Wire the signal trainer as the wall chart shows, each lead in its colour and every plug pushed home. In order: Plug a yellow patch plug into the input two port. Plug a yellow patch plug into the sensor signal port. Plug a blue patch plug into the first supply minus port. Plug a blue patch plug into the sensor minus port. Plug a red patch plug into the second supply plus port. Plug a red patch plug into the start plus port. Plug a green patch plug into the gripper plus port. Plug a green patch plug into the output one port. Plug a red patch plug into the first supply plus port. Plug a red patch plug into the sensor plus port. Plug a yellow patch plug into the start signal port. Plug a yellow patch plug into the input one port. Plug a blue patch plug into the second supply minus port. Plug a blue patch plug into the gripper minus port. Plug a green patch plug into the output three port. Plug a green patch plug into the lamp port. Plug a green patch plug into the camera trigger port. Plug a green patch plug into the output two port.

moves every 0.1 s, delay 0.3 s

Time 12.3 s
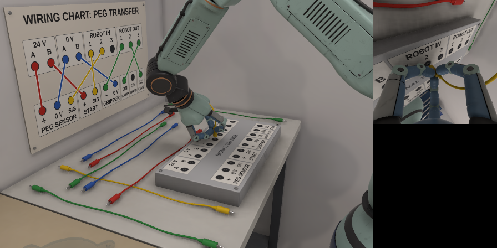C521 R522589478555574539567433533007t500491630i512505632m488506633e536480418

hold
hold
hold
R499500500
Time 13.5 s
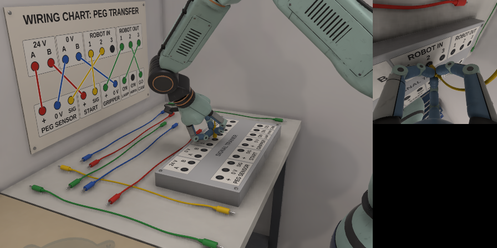C521 R522589477553576538568435534007t500491630i512504632m488505633e537480418

R503500502490501513500t500494503i500503500m500502500
R502500502490501513500i501504500m499502500
R502499502491502512500t500496502i501503501m499502501
R503499502491502512500i501503501
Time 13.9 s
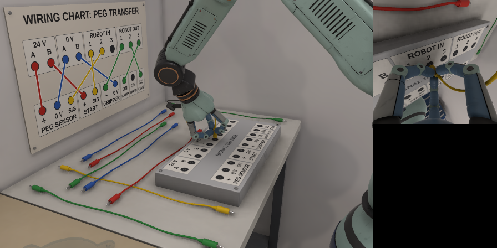C521 R522589478545584531574445539008t500490630i512504632m488506632e540477418

R503499502490501513500t500499500m500502500
R503499502491501512500i500501500
R502499502494501507500
R501500501498501503500i500499500
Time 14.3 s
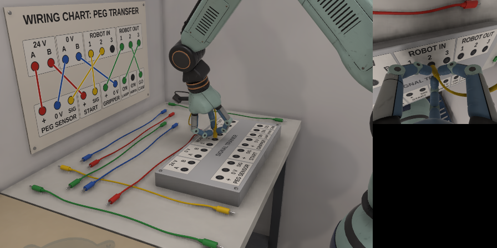C521 R522590478529594517584466543015t500485633i513508633m486507633e547473420

Rm500499500
Rt500505500i496497500m504497500
R500500500t500504498i495497497m505497497
Rt500504500i496498500m504498500
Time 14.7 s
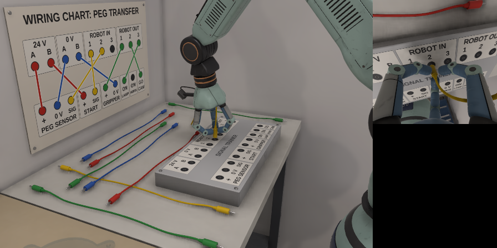C521 R523590478520597510587477544015t500485633i513508633m487508633e551471421

Rt500506496i493496495m507495495
Rt500511493i486492489m514492489
Rt500513491i484491487m516490486
Rt500510493i488493490m513492490
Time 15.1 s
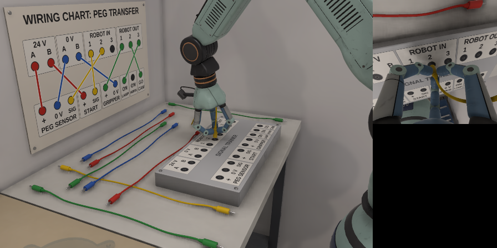C521 R523590478520597510587477544010t500487633i511506633m489507633e551471421

R500501500t500511493i488493490m513492490
R500502500i487493490
R501504500
R501506500t500510493i488494491
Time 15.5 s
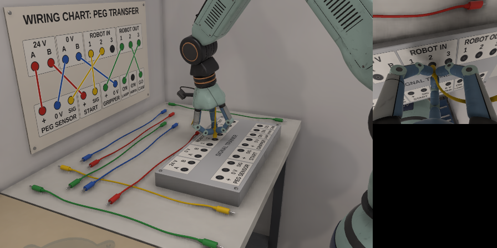C521 R522590478520597510587477544008t500487633i510505632m489506632e551471421

R501508501t500510494i489494492m512493491
R501508501
R501509501
R501508501t500510494i488493491m513492491
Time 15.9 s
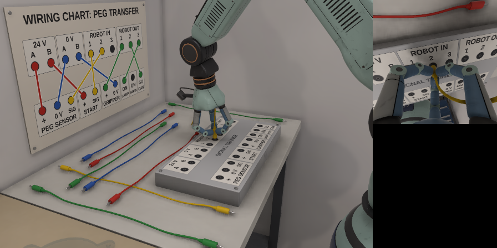C521 R522591478520597510587478544007t500488632i509505631m489506632e550472422

hold
Rt500511494m514492490
Rt500511493i487492490m514491489
hold
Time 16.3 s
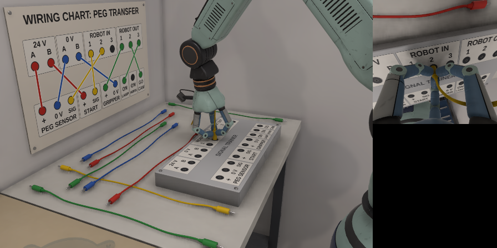C521 R522592478520597510587478544007t500488632i509506631m489507632e550472422

hold
R501503501
R501499501
R501498501t500506495i492495493m510494493
R501496501t500497499i502501499m500500498
R501487500t500491500i509505501m492505501
R500476500500497500500t500495500i506505501m495504501
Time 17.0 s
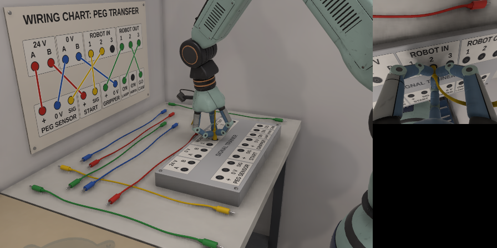C521 R522591478520597510587478544007t500488633i509505631m489506632e550472422

R500467499499486498500t500485501i515510502m485509502
R500460500497474496500t500495500i505504501m495503501
R499457500497467495500t500488502i513507504m487507504
R499456500497464494500t500489509i515508512m485508512
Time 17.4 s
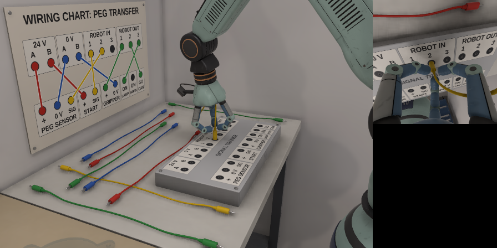C521 R522586478520597511586477545020t500481632i515508632m485509632e552470420

R499456499496463493500t500481513m486508511
R499457501496463492500i512507509m488507509
R497458506496464492500t500492505
R494459511496464491500t500497502
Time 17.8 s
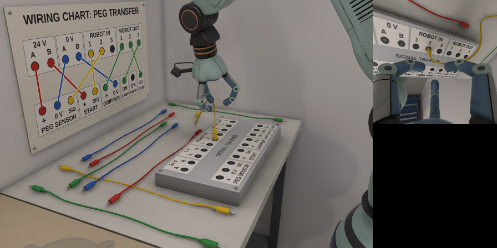C521 R522565478520596517548475584055t500466639i532518641m468518641e560461410

R490465519496463490500t500499500
R486471527496463490500t500499500
R484481534496464490500
R482490538497464489500
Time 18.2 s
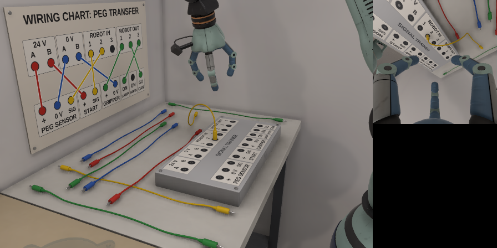C521 R521548480521595522500477597076t500455647i540523646m460523646e562459407

R481498539497465488500
R482502540497464488500
R484509540497464487500
R488515539497465487500
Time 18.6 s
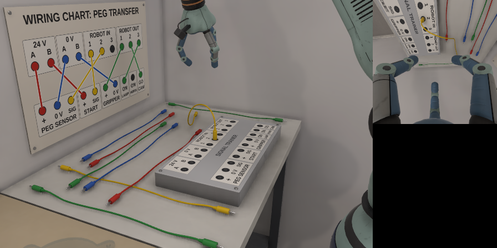C521 R514539494522593528445488583077t500454647i540523646m460523647e557464414

R491522536496465486500
R495528533497465485500
R500533529497465485500
R504536524496466485500
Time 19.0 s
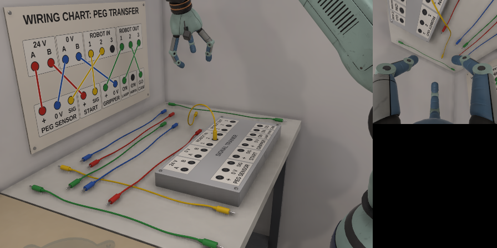C521 R507542512523591534410507543077t500454647i540523646m460523647e549475426

R507538521496467484500
R508541519497466483500
R508542517496466482500
R508539516496468482500
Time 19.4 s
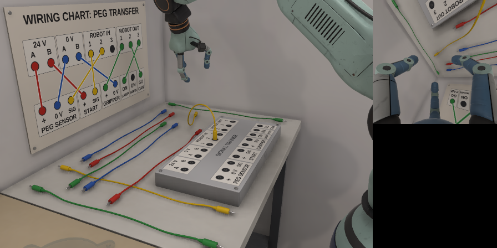C521 R506555525524588541405530491077t500454647i540523646m460523647e545484434

R508536515496471484500
R508532513497475486500
R506524510498480488500
R503516507499486491500
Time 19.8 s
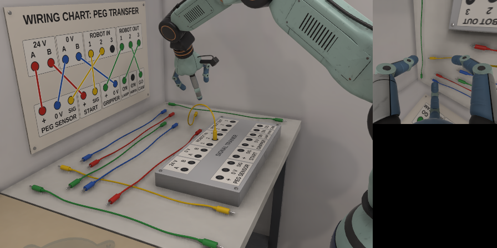C521 R510575534525584548438552441077t500454647i540523646m460523647e543493440

R502509503499493496500
R501504501500498499500
hold
R500501500500500500500
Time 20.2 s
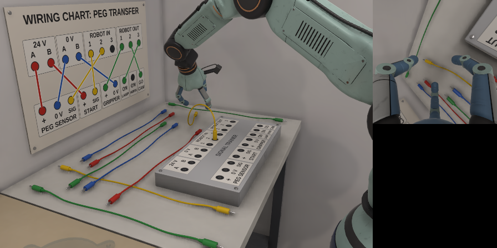C521 R512584538525582552465557426077t500454647i540523646m460523647e543497442

R500500500
hold
R500499501t500505496i495497496m505497496
R499497507t500510492i490494490m510494490
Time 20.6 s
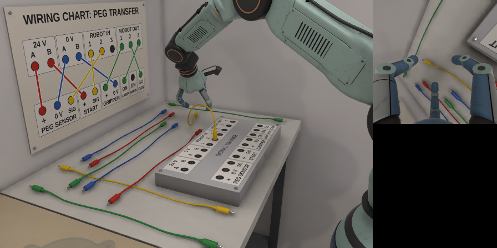C521 R512585539525582552465557426077t500454647i540523646m460523647e543497443

R498497516500498500500t500509495i495497500m505497500
R498508527500490500500t500511497i487493497m513493497
R499521535500483500500t500502498i493496492m507496492
R500528531500482500500t500507493
R501528521501486500500t500505493i497498493m503498493
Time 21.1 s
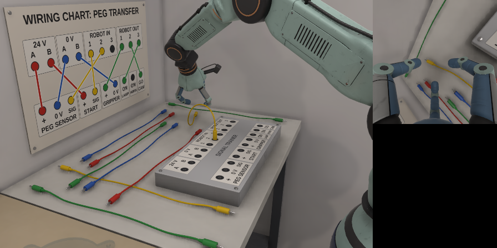C521 R512584542524582552466557425059t500462641i532519640m467519641e543499444

R501522512501492501500t500506495i493496498m507496498
R501516507t500503498i495497500m505497500
R501509504t500503499i495497500m505497500
R500505501t500505499i496498499m504498499
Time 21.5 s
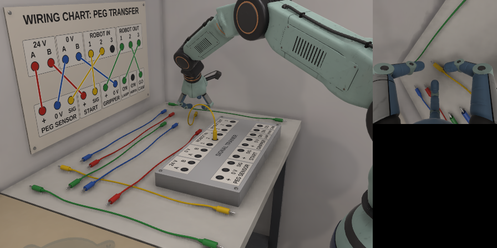C521 R511596555511582556486557419040t500471634i524514633m476514633e545510452

R500501500t500504498i497498498m503498498
Rt500508496i492495494m509495494
Rt500504500i499500500m501500500
Rt500503499i495497498m505497498
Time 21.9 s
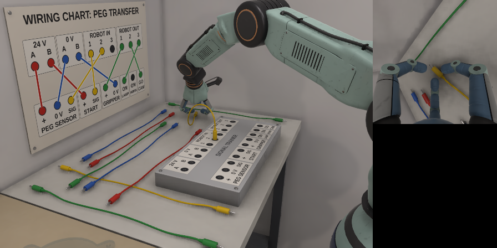C521 R511599557510582556486557419029t500475633i518511633m482511633e545512453

Rt500500502i503502503m497502503
hold
hold
Rm498501501
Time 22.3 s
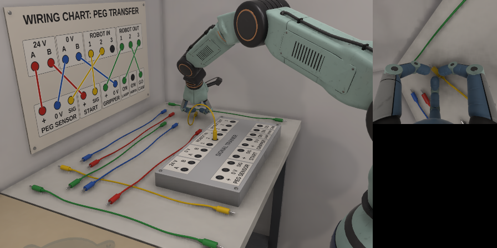C521 R511599557510582556486557419016t500481631i513508630m487508630e545512453

R499501500
R496504500
R493508500500499500500
R495510501
R499510501
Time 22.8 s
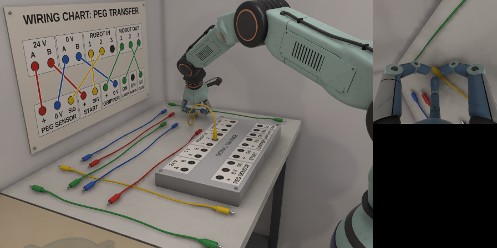C521 R511599557510582556486557419021t500481632i516510632m484509632e545513453

R500508500
R500506500
R500505500
hold
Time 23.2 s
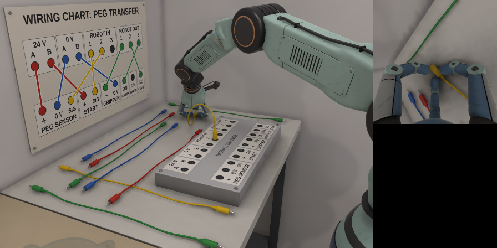C521 R509603557510582556487557419022t500481632i516510632m484510632e544516454

Rt500505500i496499501m504499501
hold
hold
Rt500504500i495499500m505499500
Rt500499500i498501500m502501500
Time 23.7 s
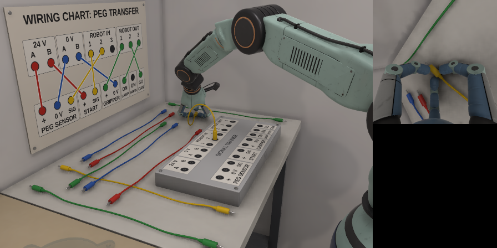C521 R509604556509582556487557419020t500482632i516508632m484508632e544516454

Rt500502498i495499497m505499497
R501502501
R501497501t500504499i494499497m506498497
R500490499t500503499m507498496
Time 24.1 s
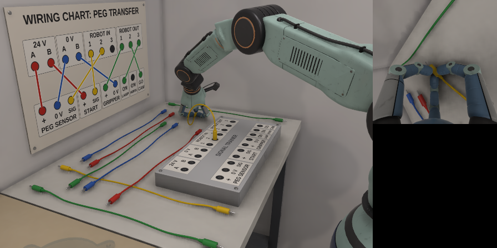C521 R509604556509582556487557419011t500486632i513506633m488506633e544516454

R499483495i493498496
R499479493i492497495m508497495
R499477493t500502499i491497494m509497494
R499481495i490496493m510497493
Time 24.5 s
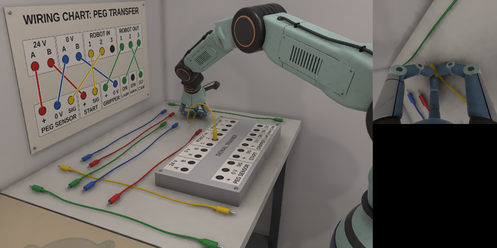C521 R509602557509582556487557419009t500489631i512506632m488505632e544515454

Rt500502499i489496493m511497493
Rt500502499i488496492m512497492
Rt500503499
Ri488496491m513497491
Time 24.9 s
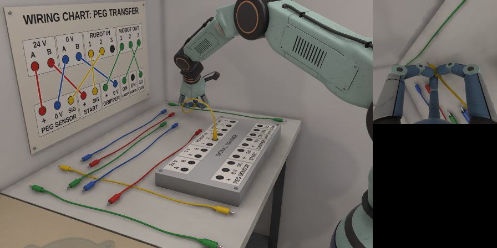C521 R509593554509582557487558419008t500490630i512505632m488504632e545507451

R500494500500502501500t500501500i489497493m511498493
R500483500500505502500t500500501i490498493
R500469500500511506500i490498494m510499494
R500457500499519510500t500499502i490499494
